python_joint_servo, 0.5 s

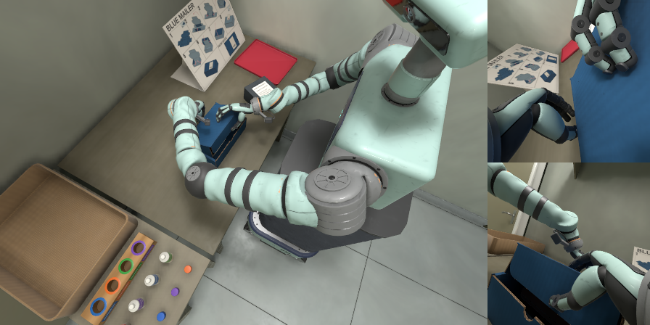R joints 21 32 -49 116 -2 -38 85, 432 1 864, 31 63 -72, 86 15 50, 50, tips 15 10 105, 18 71 106, 4 75 105. L joints 65 25 -65 62 100 -52 -20, 557 -6 811, 1 -3 -100, -32 95 -3, 17, tips 12 -24 104, 18 -54 105, 3 -54 105. Torso joints 260. Base. Camera 173 421 1574, 16 -39 -91, -88 -47 5
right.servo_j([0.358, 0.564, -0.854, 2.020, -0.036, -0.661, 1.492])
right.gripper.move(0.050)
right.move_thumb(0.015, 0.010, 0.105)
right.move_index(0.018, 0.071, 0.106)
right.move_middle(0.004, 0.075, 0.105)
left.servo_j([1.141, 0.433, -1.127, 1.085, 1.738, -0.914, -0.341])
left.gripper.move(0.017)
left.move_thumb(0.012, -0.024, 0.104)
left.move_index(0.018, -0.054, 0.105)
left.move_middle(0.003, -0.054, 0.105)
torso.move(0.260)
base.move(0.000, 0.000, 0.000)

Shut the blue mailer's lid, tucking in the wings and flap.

right.servo_j([0.373, 0.559, -0.872, 2.029, 0.101, -0.790, 1.511])
right.gripper.move(0.035)
right.move_thumb(0.013, 0.015, 0.104)
right.move_index(0.017, 0.066, 0.105)
right.move_middle(0.004, 0.072, 0.105)
left.servo_j([1.140, 0.435, -1.128, 1.091, 1.734, -0.912, -0.335])
left.gripper.move(0.018)
left.move_thumb(0.013, -0.024, 0.104)
left.move_index(0.018, -0.053, 0.105)
